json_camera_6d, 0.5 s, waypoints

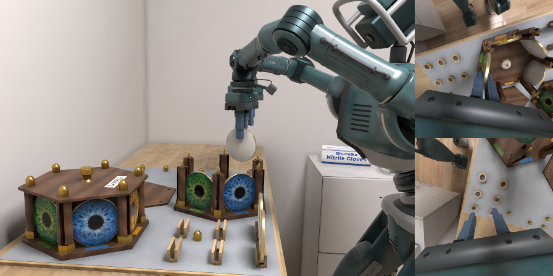R 124 -53 1343, -1 99 16, -91 6 -41, 36. L 98 -10 1165, -1 99 16, -58 13 -80, 6. Base. Camera 373, 1 -99 -17
{"right": {"position": [0.124, -0.053, 1.343], "rotation": [0.411, 0.150, -0.899, -0.911, 0.059, -0.407], "gripper": 0.036}, "left": {"position": [0.098, -0.010, 1.165], "rotation": [0.814, 0.104, -0.572, -0.581, 0.127, -0.804], "gripper": 0.006}, "base": [0.000, 0.000, 0.000]}

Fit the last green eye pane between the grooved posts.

{"right": {"position": [0.124, -0.053, 1.343], "rotation": [0.411, 0.150, -0.899, -0.912, 0.059, -0.407], "gripper": 0.036}, "left": {"position": [0.097, 0.029, 1.172], "rotation": [0.814, 0.104, -0.572, -0.581, 0.127, -0.804], "gripper": 0.000}, "base": [0.000, 0.000, 0.000]}
